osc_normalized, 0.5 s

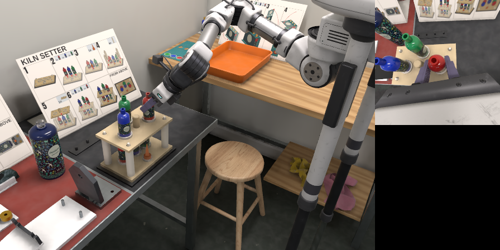R 599 393 987, 62 24 -74, 35 -94 0, 35. Camera -136 999 1564, 56 -60 -57, -72 -69 3

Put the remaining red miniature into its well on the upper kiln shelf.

[-0.002, 0.000, -0.003, 0.000, 0.000, 0.000, -0.06]
